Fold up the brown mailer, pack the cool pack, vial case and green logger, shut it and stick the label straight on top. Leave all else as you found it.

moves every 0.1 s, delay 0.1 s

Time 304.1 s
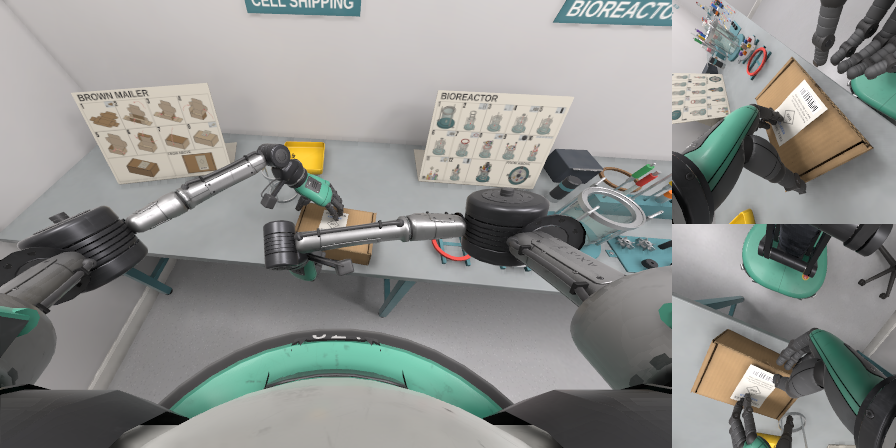C556 R493625314528554579482584449014t515532624i521561625m504562625r487562621l472564609e563569294 L488633348493598517402490519096t515512623i521394624m504391625r487393622l472395602e416570286 E500554

R514489496498500501500t500492500i500508500m500507501r500507500l500508500 L499501500
R530476492496501501500t500487500i500513500m500513500r500511500l500511500 L499496500m500500501
R542471494494501502500t500483500i500517500m500516500r500514501l500515500 L500492500
R546474499492501503500t500482500i500518500m500518500r500516501l500518500 L501489499m500502500
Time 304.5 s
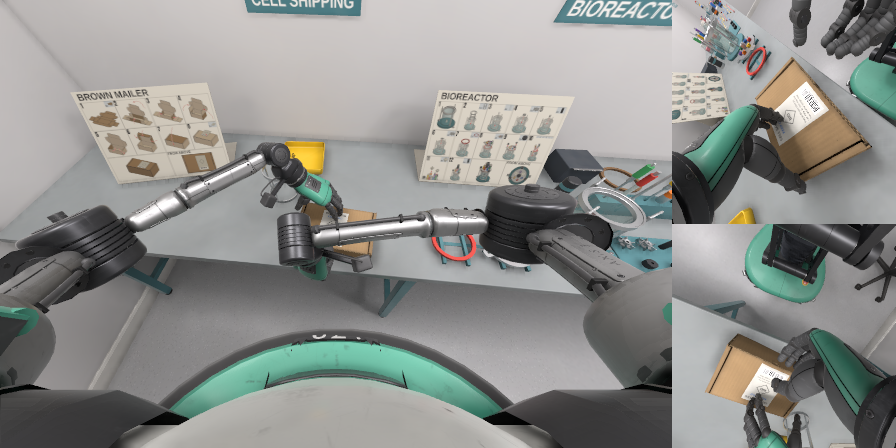C556 R501618311527558577480581445032t515523625i521571625m504571625r487571621l472573609e570567294 L488631348492598516402489519096t515512623i521394624m504391626r487393622l472395602e416570285 E500554

R548477504490500503500t500484500i500516500m500516500r500517500l500516499 L498491486496499502500m500503500
R549480507489500503500 L494495471490498502500
R550481508489500504500 L492498462488498502500
R549482509489501504500l500502500 L492498462488498502500
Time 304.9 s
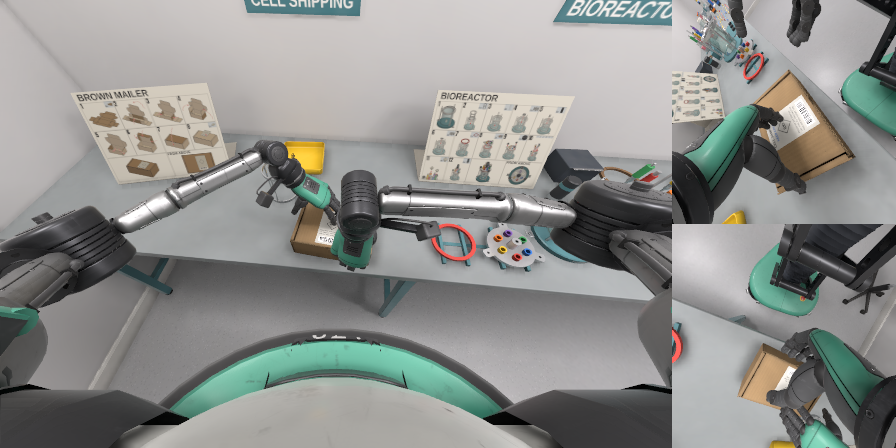C556 R522609312523570567476571434068t515506625i521589626m504589625r487589622l472590609e592561289 L486629340489599507402488518096t515512623i521394624m504393626r487393622l472395602e413569284 E500554

R533488506492501502500 L495503473491499502500
R513495503 L498508489
R502499501 L499512498
L499512500
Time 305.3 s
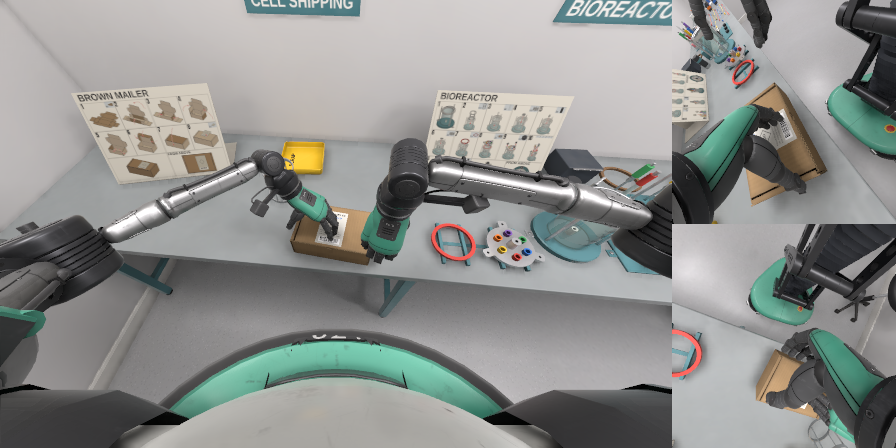C556 R533605314521577560474564428070t515504624i521589626m504589625r487590621l472592608e605555282 L484630330487599498402487518096t515512623i521394624m504394626r487393622l472395602e409570281 E500554

L500508500
hold
Lm500499500
hold
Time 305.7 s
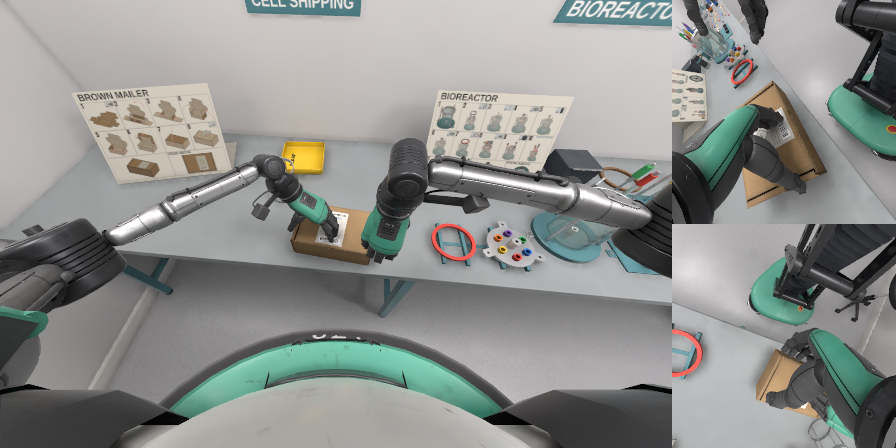C556 R533605314522577561474564428070t515504624i521589626m504589625r487590621l472592608e605555282 L485633330488599498402489518096t515512623i521394624m504395625r487393622l472395602e410571281 E500554

hold
Lm500498500
hold
R500500500
Lm500498500
Lm500497501
L499497500
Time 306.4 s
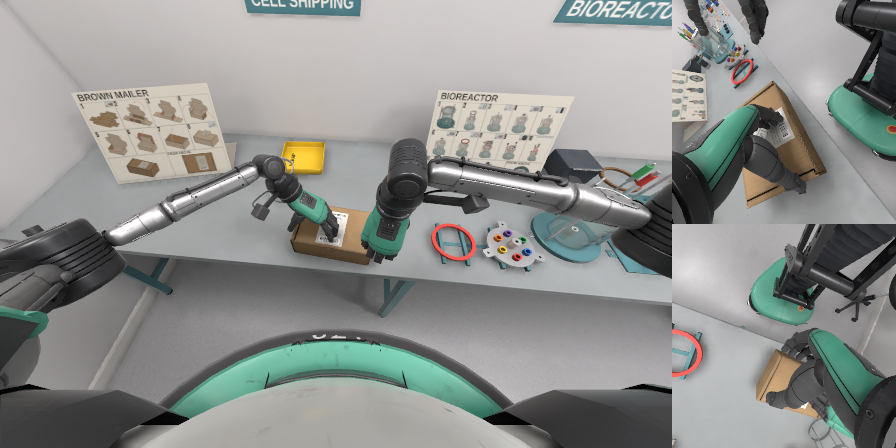C556 R533605314522577561474564428070t515504624i521589626m504589625r487590621l472592608e605555282 L485633330488599498402489518096t515512623i521394624m504395625r487393622l472395602e410571281 E500554

L500488500m499497501
L506486500
L512491498m500502499
L511501497
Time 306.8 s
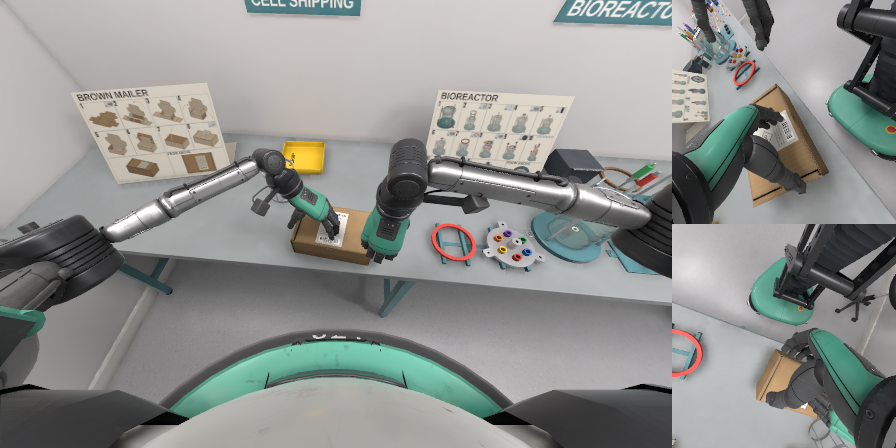C556 R533605314522577560474564428070t515504624i521589626m504589625r487590621l472592608e605555282 L486629330487599497402488518096t515512623i521394624m503392626r487393622l472395602e410570281 E500554

L505508499
L501511500
L500511500500501500500
L500508500
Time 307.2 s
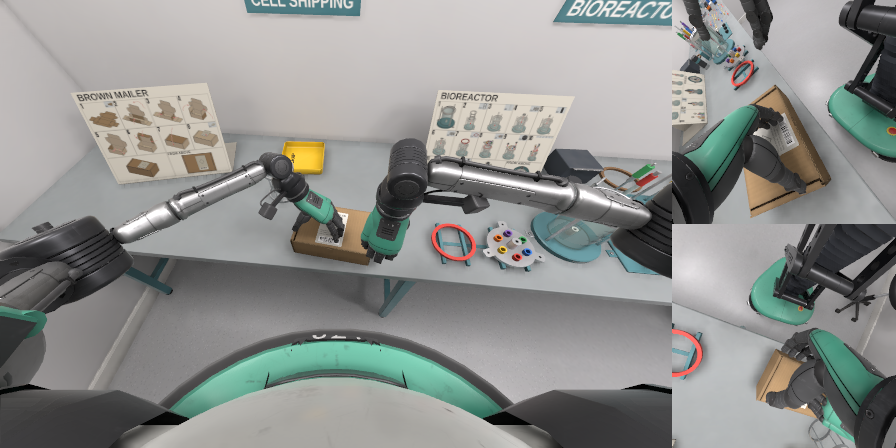C556 R533605314522577560474564428070t515504624i521589626m504589625r487590621l472592608e605555282 L488632329487599497403487519096t515512623i521394624m504394625r487393622l472395602e412571282 E500554

Lm500500501
L499497500e498495502
L499488500m500499501
L502486510
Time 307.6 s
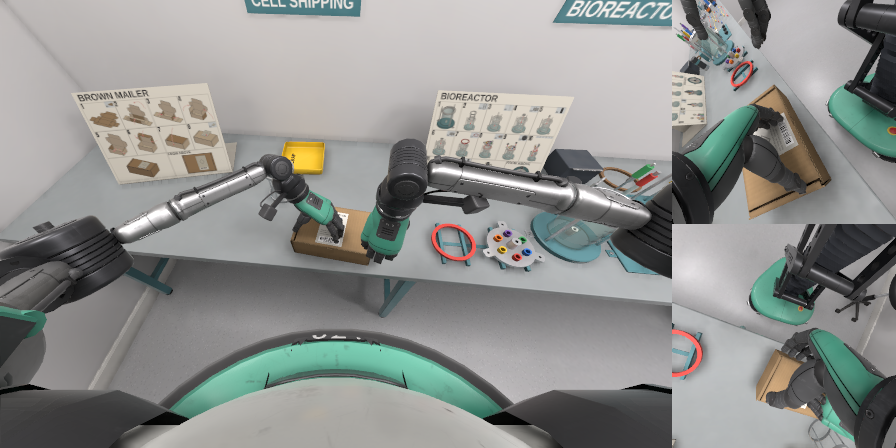C556 R533606314522577561474564428070t515504624i521589626m504589625r487590621l472592608e605555282 L488632330487599498403488519096t515512623i521394624m504394625r487393622l472395602e412571282 E500554

L505492523
L506497531
L507499532
L505503523
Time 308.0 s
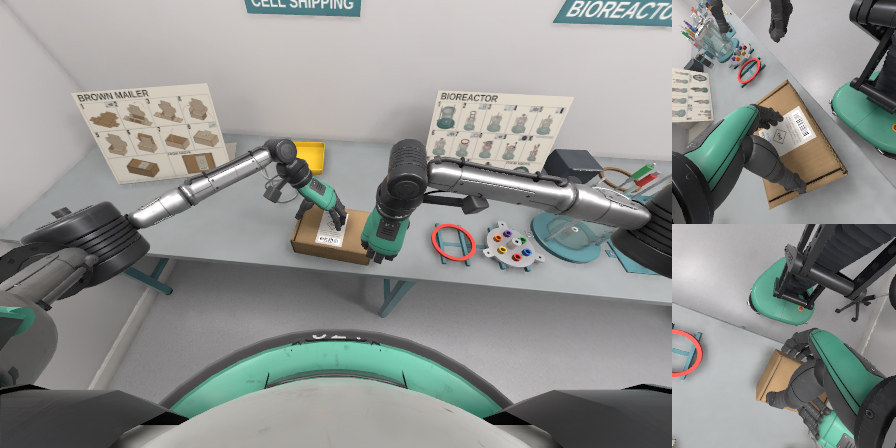C556 R533606314522577561474564428070t515504624i521589626m504589625r487590621l472592608e605555282 L490629340487599497403488519096t515512623i521394624m504394625r487393622l472395602e417569287 E500554

L502508510
L499511501
L499511499
L500507499
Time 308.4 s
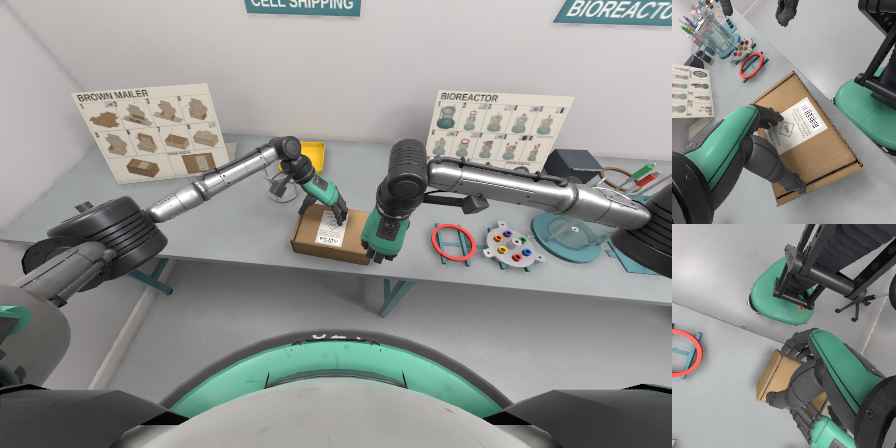C556 R533606314522577561474564428070t515504624i521589626m504589625r487590621l472592608e605555282 L491632344487599498403488519096t515512623i521394624m505394625r487393622l472395602e423570289 E500554

hold
L499499500
L498490500m500498500
L491487502
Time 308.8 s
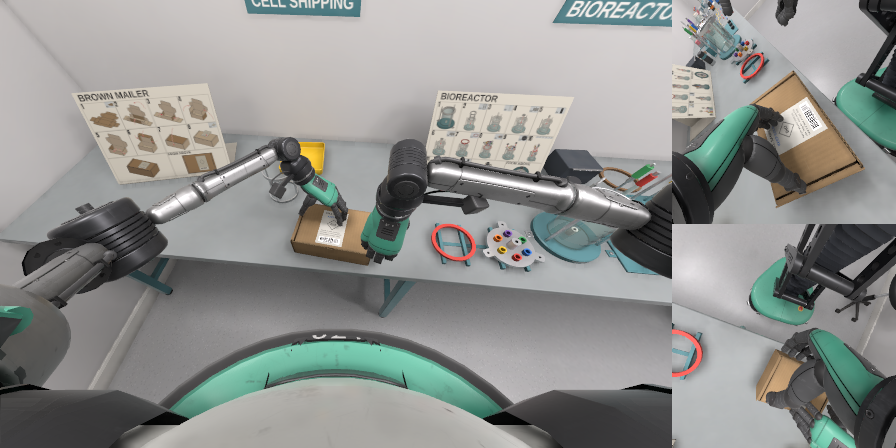C556 R533606314522577560474564428070t515504624i521589626m504589625r487590621l472592608e605555282 L491632344488599498403488519096t515512623i521394624m504394625r487393622l472395602e423570289 E500554

L480492503
L474498504
L472499505m500501500
L480502504
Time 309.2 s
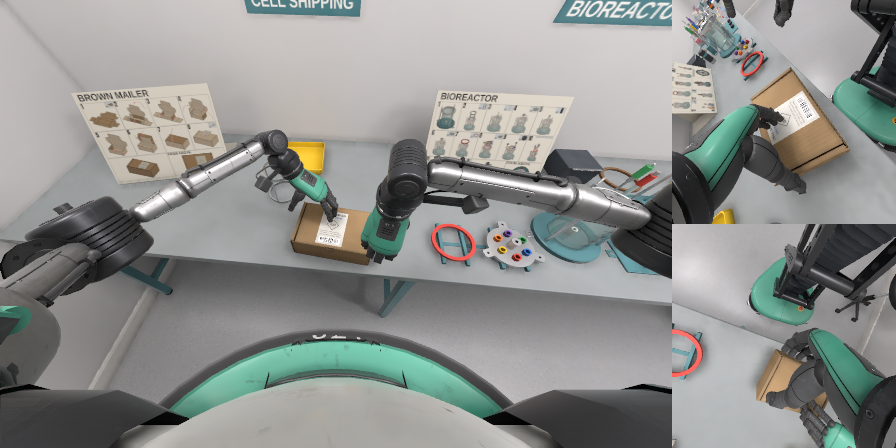C556 R533606314522577561474564428070t515504624i521589626m504589625r487590621l472592608e605555282 L483629345487599498403488519096t515512623i521394624m504393625r487393622l472395602e419568288 E500554

L492508502
L499511500
L501511499
L500508499
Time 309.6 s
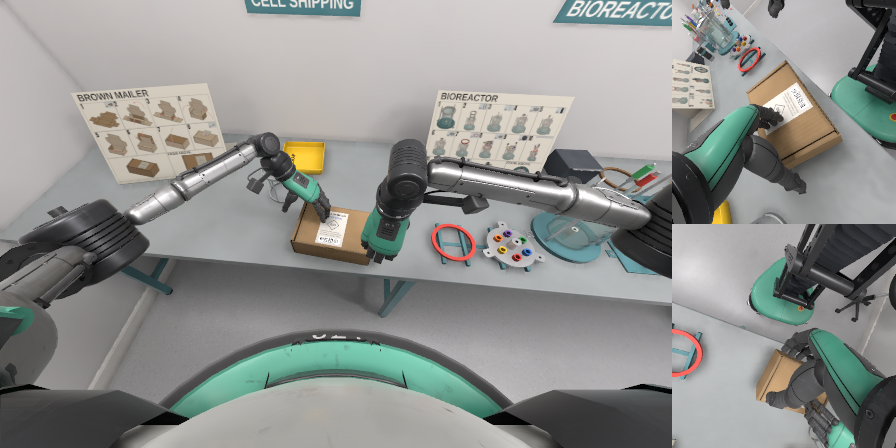C556 R533606314522577560474564428070t515504624i521589626m504589625r487590621l472592608e605555282 L479632346487599498403488519096t515512623i521394624m505395625r487393622l472395602e417569287 E500554

hold
L499499500m499498501
L500490499e496493503
L499487490
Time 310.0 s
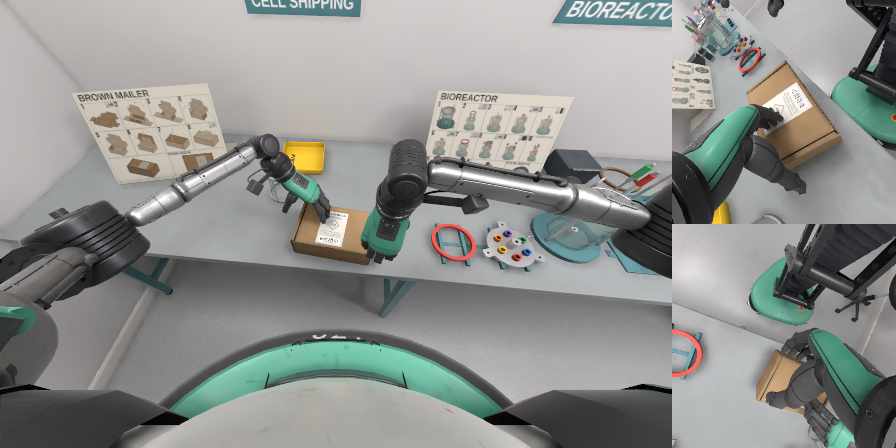C556 R533606314522577561474564428070t515504624i521589626m504589625r487590621l472592608e605555282 L479632346488599498403488519096t515512623i521394624m504393625r487393622l472395602e417569287 E500554

L495492477
L493497468m500501500
L493498467
L495502477
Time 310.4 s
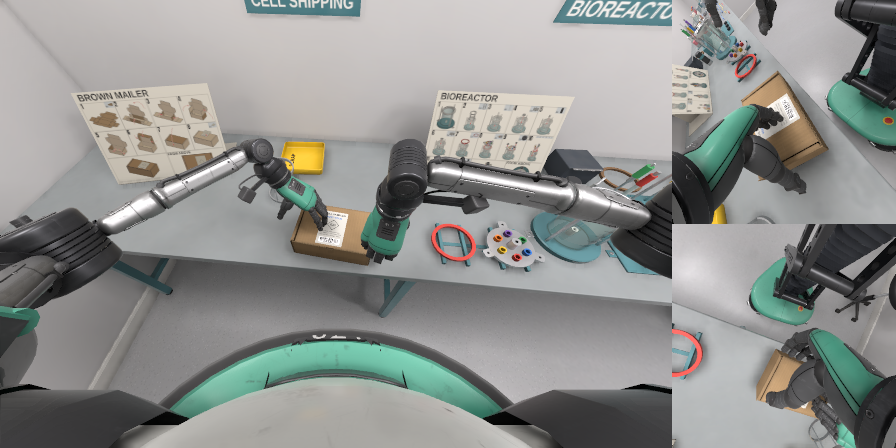C556 R533606314522577560474564428070t515504624i521589626m504589625r487590621l472592608e605555282 L477629336487599498403487519096t515512623i521394624m504393626r487393622l472395602e409568283 E500554

L498508490
L500512499
L501512501
L501508500
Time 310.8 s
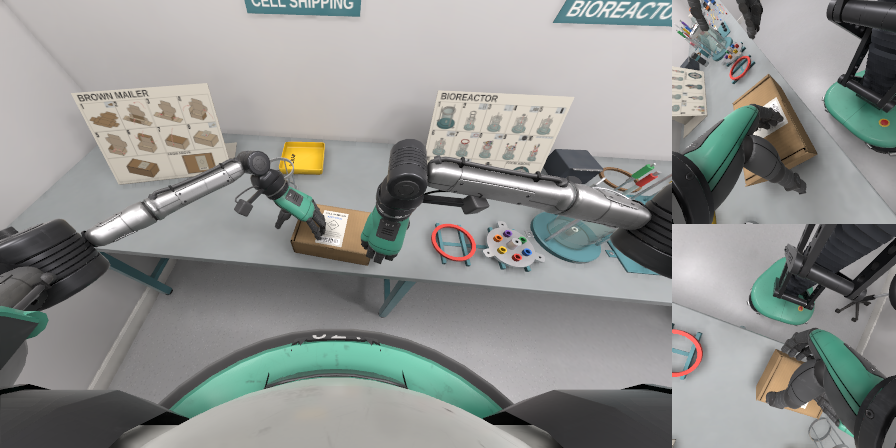C556 R533606314522577560474564428070t515504624i521589626m504589625r487590621l472592608e605555282 L476632332487599498403487519096t515512623i521394624m504394625r487393622l472395602e406569279 E500554

L499504499m500499500
L499494500
L499481500
L493468500
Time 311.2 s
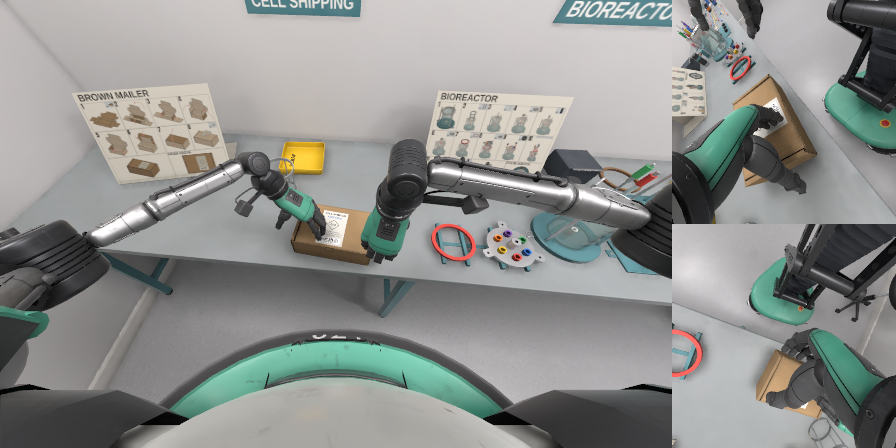C556 R533606314522577561474564428070t515504624i521589626m504589625r487590621l472592608e605555282 L476631332487599498403488519096t515512623i521394624m504394625r487393622l472395602e406570279 E500554

L484463499
L475466502500495499500
L470472506501489498500e476483487
L468477508502486498500
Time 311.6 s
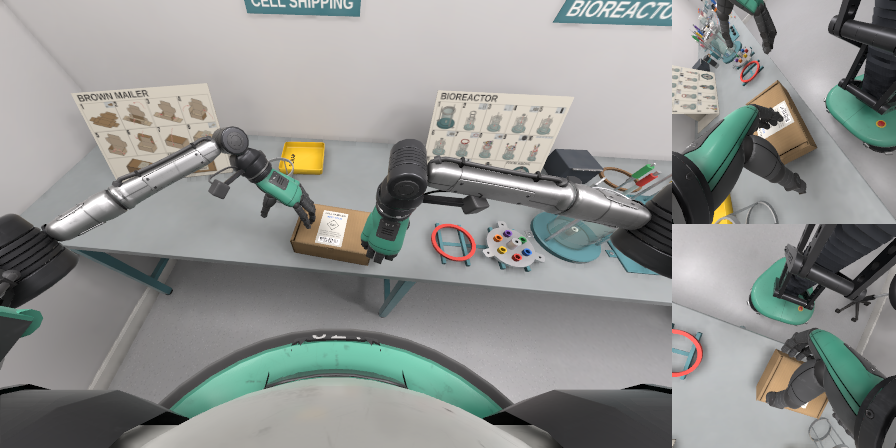C556 R533606314522577561474564428070t515504624i521589626m504589625r487590621l472592608e605555282 L468616332488599498402489514096t515512623i521394624m504393625r487393622l472395602e400564277 E500554

L468478508502485498500
L468478508502484498500
L468479508502485498500
L478485506501489498500
